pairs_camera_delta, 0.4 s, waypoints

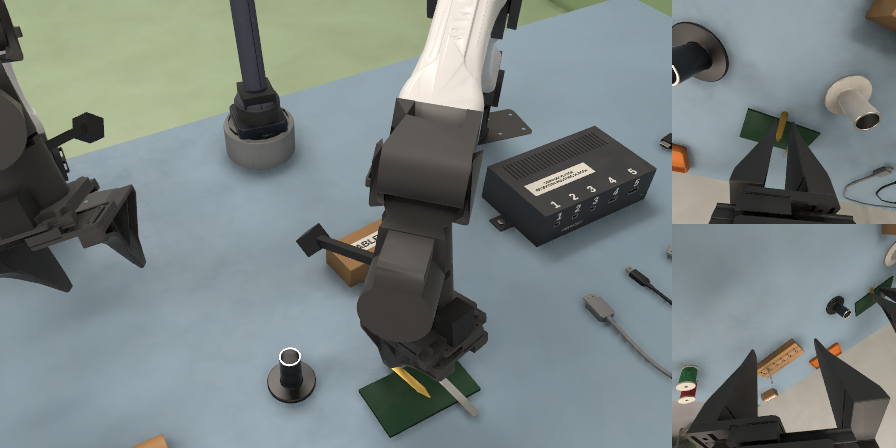R -225 42 643, 32 86 40, 95 -31 -10, 75. L 60 131 690, 12 80 59, 75 -46 48, 18. Camera 594, 1 -73 -69

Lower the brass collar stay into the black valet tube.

L: position x=-8 y=-8 z=+6 rotation rx=-17.2 ry=+10.5 rz=-10.3
